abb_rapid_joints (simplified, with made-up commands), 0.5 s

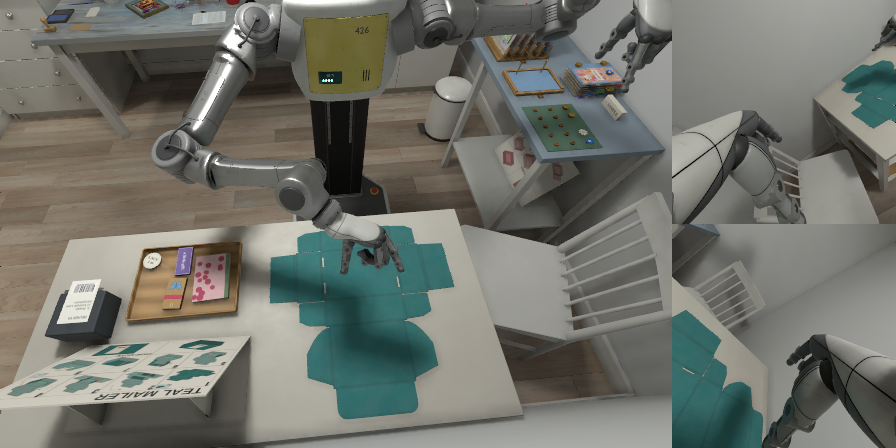R joints 60 43 -56 110 51 -45 -1, 699 3 238, 49 16 -86, 21 93 29, 74, tips 9 -10 133, 17 112 134, 6 48 80, -11 43 71. L joints -17 81 68 123 97 -103 24, 365 567 446, 0 0 -100, -100 0 0, 73, tips 9 10 133, 17 -111 135, 7 -47 80, -11 -43 71. Torso joints 727. Base. Camera 963 -89 873, -51 3 -86, 8 100 -1
T_ROB_R: MoveAbsJ [60.5,42.9,-55.9,109.9,50.7,-44.9,-1.1], v10, fine, tool0;
T_ROB_R: g_MoveTo 73.9;
T_ROB_R: Set_thumb [8.7,-10.2,133.0];
T_ROB_R: Set_index [16.7,112.3,133.9];
T_ROB_R: Set_middle [6.5,47.5,79.9];
T_ROB_R: Set_ring [-10.7,43.4,71.2];
T_ROB_L: MoveAbsJ [-17.4,81.4,67.6,123.5,96.7,-102.6,23.5], v10, fine, tool0;
T_ROB_L: g_MoveTo 72.9;
T_ROB_L: Set_thumb [8.7,10.1,133.0];
T_ROB_L: Set_index [16.8,-110.7,134.8];
T_ROB_L: Set_middle [6.7,-47.2,80.1];
T_ROB_L: Set_ring [-10.6,-43.3,71.2];
Set_torso [727.5];
Set_base [0.0,0.0,0.0];

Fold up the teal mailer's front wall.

T_ROB_R: MoveAbsJ [57.0,44.3,-55.7,107.0,66.2,-60.1,7.7], v300, fine, tool0;
T_ROB_R: g_MoveTo 74.1;
T_ROB_R: Set_thumb [8.8,-9.9,133.1];
T_ROB_R: Set_middle [6.5,47.5,79.8];
T_ROB_R: Set_ring [-10.4,43.3,71.9];
T_ROB_L: MoveAbsJ [-17.4,81.3,67.6,123.5,96.6,-102.5,23.4], v10, fine, tool0;
T_ROB_L: g_MoveTo 73.3;
T_ROB_L: Set_thumb [8.8,9.9,133.1];
T_ROB_L: Set_index [16.7,-112.5,134.8];
T_ROB_L: Set_middle [6.5,-47.4,80.8];
T_ROB_L: Set_ring [-10.4,-43.2,71.9];
Set_torso [728.3];
Set_base [0.0,0.1,0.0];
